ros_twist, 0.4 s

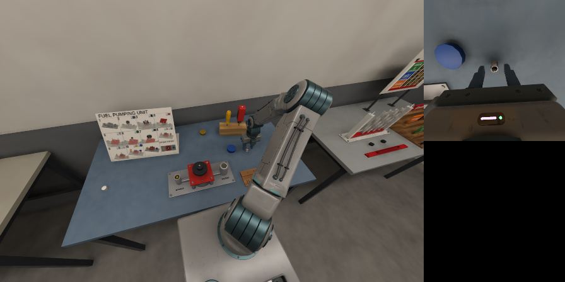R 483 -267 37, 0 0 -100, -7 -100 0, 44. Base. Camera -2 127 759, 63 -19 -75, -29 -96 0

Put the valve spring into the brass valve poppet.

twist: {linear: {x: 0.000, y: 0.000, z: -0.004}, angular: {x: 0.00, y: 0.00, z: 0.00}}
gripper: {position: 0.004}
cmd_vel: {linear: {x: 0.000, y: 0.000}, angular: {z: 0.000}}
